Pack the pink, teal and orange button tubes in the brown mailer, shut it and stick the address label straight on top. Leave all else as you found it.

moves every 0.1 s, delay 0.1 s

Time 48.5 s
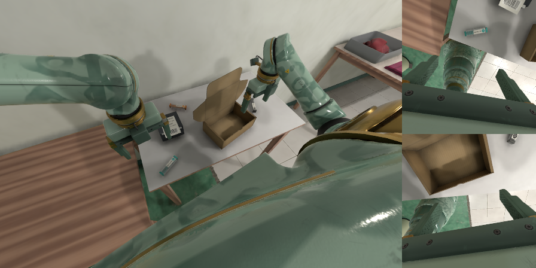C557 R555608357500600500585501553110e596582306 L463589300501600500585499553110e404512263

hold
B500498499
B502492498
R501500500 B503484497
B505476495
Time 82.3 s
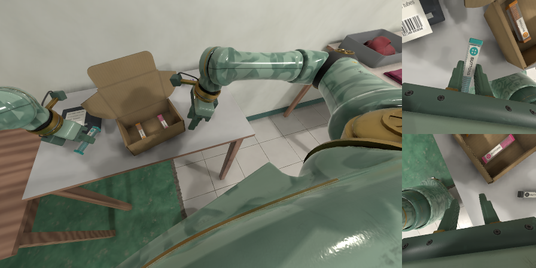C557 R490597326465594497488499599039e582552333 L405605316503597522598502480020e380532236

L547495526500477499500e529487540
L546496528499477499500
L544497531499477499500
L543497532500476500500
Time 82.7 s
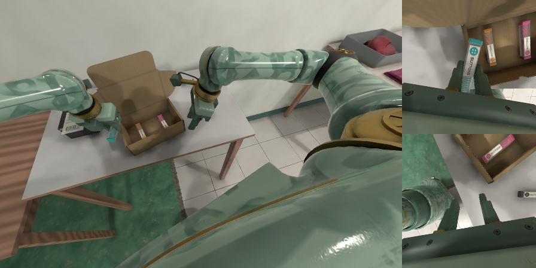C557 R490597326465594497488499599039e582551333 L425603327497598521599500513020e392527253

L542498532500476500500
L540499531500478500500
L533502526500482500500
L523504520501487500500
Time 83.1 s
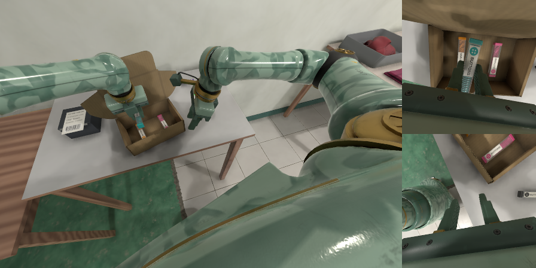C557 R490597326465594497488499599039e582551333 L443603341491598518589500545020e412527268

L511503510501493500500
L503501503
hold
hold
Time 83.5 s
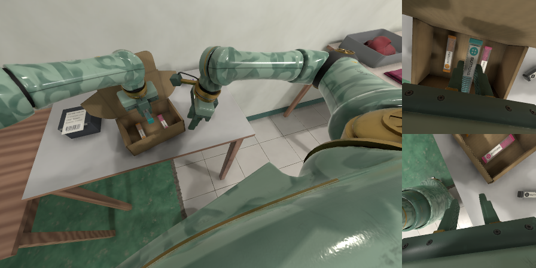C557 R490597326465594497487499599039e582551333 L447604345489598518585500553020e422529273

L501513498500501500500
L502527497500502500500
L502538498e506521502
L501540499
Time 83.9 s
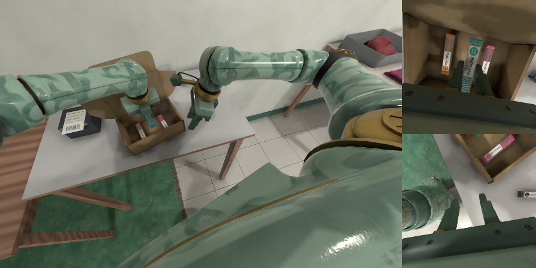C557 R490597326465594497488499599039e582551333 L448612344490598518586500551020e422533273

L500535499
L500526499
L500519499
L500515500
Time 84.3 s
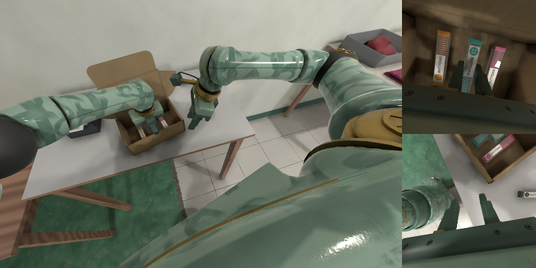C557 R490597326465594497488499599039e582551333 L448625344490598518586500551020e425542274

L500508500
L500502500500500500518
hold
hold
hold
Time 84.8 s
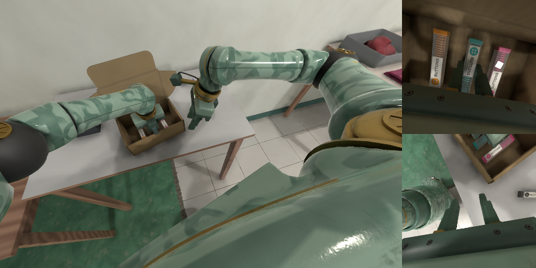C557 R490597326465594497488499599039e582551333 L448629344490598518586500551020e427545274

hold
hold
hold
hold
R496490512500497500490 L500484499501501500500
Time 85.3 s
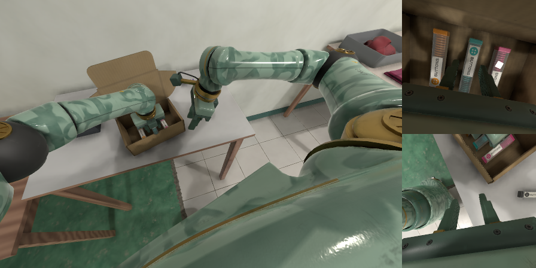C557 R490597326465594497488499599039e582551333 L448629344490598518586500551038e427545274

R490479525500494499500 L500468499501505500500
R486470537500492498500 L499453499501515500500
R484466543500492497500 L498446497502525499500e473463491
R483463547500491497500 L495441492503530499500e465463484
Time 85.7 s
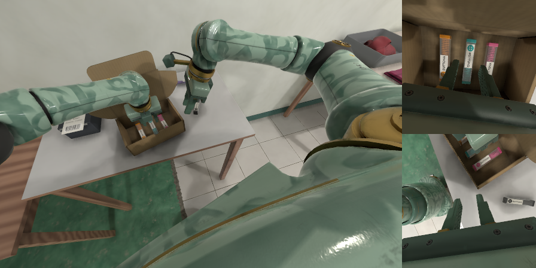C557 R486588338467594493479500598029e577548336 L448614344492598521593499538038e421537273

R483463547500490498500 L490441487503532499490e462469479
R483464548501489499500 L483444484502532499500
R483467549501488500500 L477447483502532499500
R481478552501488501500 L470452484502533499500
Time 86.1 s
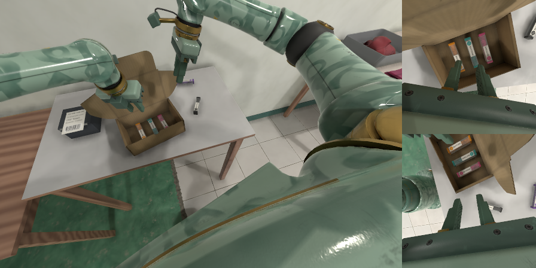C557 R478573358471595488464501593029e563540341 L443590339504596526600498493028e406524264

R480492552501488502500 L464456487502533499500
R483508539501491501500 L458462492502532499500
R488517523501494500500 L454468496502532499500
R494514510502497500500 L451480502502532500500
